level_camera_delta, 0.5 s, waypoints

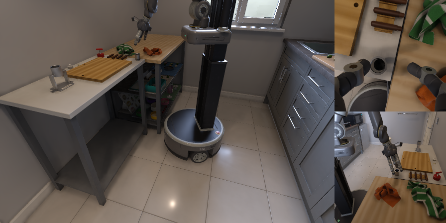R -243 309 1484, -45 89 7, 13 -1 99, 63, tips 0 -46 175, 30 123 158, 0 40 176, -30 123 158. Base. Camera 1315, 1 56 83, 100 -1 0

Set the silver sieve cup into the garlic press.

R490533484502488515508t500498499i500501499m500506501r500501499
